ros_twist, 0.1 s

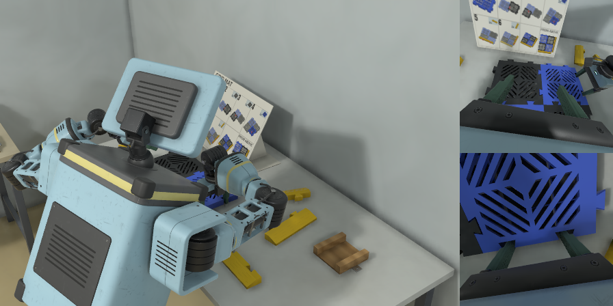R 496 92 814, 4 11 -99, 97 -25 1, 88. L 467 368 986, 74 -35 -57, -43 -90 0, 88. Base. Camera -652 -1029 1978, 64 58 -51, 66 -75 -3

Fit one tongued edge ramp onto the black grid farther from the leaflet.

right_twist: {linear: {x: -0.004, y: -0.006, z: 0.054}, angular: {x: 0.00, y: 0.00, z: 0.00}}
right_gripper: {position: 0.088}
left_twist: {linear: {x: 0.000, y: 0.000, z: 0.000}, angular: {x: 0.00, y: 0.00, z: 0.00}}
left_gripper: {position: 0.068}
cmd_vel: {linear: {x: 0.000, y: 0.000}, angular: {z: 0.00}}
